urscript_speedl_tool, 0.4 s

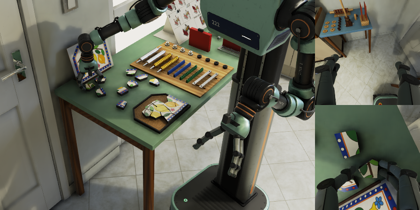R -310 1109 1524, 0 100 0, -95 0 -30, 53, tips 0 -35 145, 12 35 147, -12 35 147. L 183 832 787, -52 70 -48, -62 8 78, 126, tips 0 75 145, 12 -74 147, -12 -74 147. Base. Camera 1130, 1 63 78, 100 -2 0

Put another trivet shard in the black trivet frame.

speedl(in_tool([0.000, 0.000, 0.000, 0.00, 0.00, 0.00]), a=5) # right
rq_move(180) # right
set_thumb([0.000, 0.011, 0.000]) # right
set_index([0.000, -0.010, 0.000]) # right
set_middle([0.000, -0.017, 0.000]) # right
speedl(in_tool([0.000, 0.000, 0.000, 0.00, 0.00, 0.00]), a=5) # left
rq_move(0) # left
set_thumb([0.000, 0.000, 0.000]) # left
set_index([0.000, 0.000, 0.000]) # left
set_middle([0.000, 0.000, 0.000]) # left
set_base([0.000, 0.000, 0.000])
